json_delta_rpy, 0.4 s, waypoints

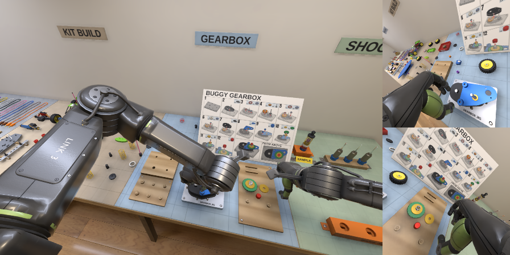R 478 -223 88, 1 0 -100, 100 0 1, 33, tips 17 13 112, 16 79 110, 6 43 74, -10 40 66, -21 39 59. L 412 57 107, -1 -1 -100, -67 -74 2, 27, tips 15 -26 124, 24 -68 125, 6 -68 125, -10 -40 66, -22 -39 59. Base. Camera 106 14 624, 74 16 -65, 21 -98 0

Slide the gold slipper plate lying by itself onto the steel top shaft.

{"right": {"position": {"x": 19.4, "y": 10.4, "z": -26.6}, "rotation": {"roll": 0.1, "pitch": -1.2, "yaw": -0.1}, "grip": 0.23, "thumb": {"thumb_x": -0.6, "thumb_y": 7.5, "thumb_z": -4.9}, "index": {"index_x": 0.6, "index_y": -5.6, "index_z": -2.6}, "middle": {"middle_x": 0.0, "middle_y": 0.0, "middle_z": -1.1}, "ring": {"ring_x": -0.1, "ring_y": 0.2, "ring_z": -0.3}, "little": {"little_x": 0.3, "little_y": 0.1, "little_z": -0.4}}, "left": {"position": {"x": 11.5, "y": 87.6, "z": 14.0}, "rotation": {"roll": -0.4, "pitch": -0.4, "yaw": -0.5}, "thumb": {"thumb_x": 0.3, "thumb_y": -0.3, "thumb_z": 0.1}, "index": {"index_x": 0.0, "index_y": 0.1, "index_z": 0.0}, "middle": {"middle_x": 0.0, "middle_y": 0.1, "middle_z": 0.0}, "ring": {"ring_x": 0.0, "ring_y": 0.0, "ring_z": -0.2}, "little": {"little_x": 0.2, "little_y": -0.1, "little_z": 0.0}}, "base": {"forward": 0.0, "left": -0.1, "turn_left": 0.0}}
